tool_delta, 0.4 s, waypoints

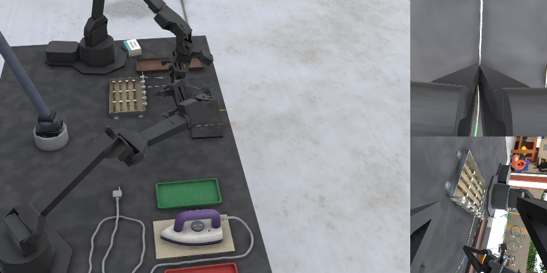R -114 998 1335, -72 39 58, -33 -92 20, 66. L -89 1089 1571, -17 99 -2, -12 1 99, 0. Camera 1122, 1 64 76, 100 -2 0

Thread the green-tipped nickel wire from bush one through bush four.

R500500500500500500500 L503499500500500501500
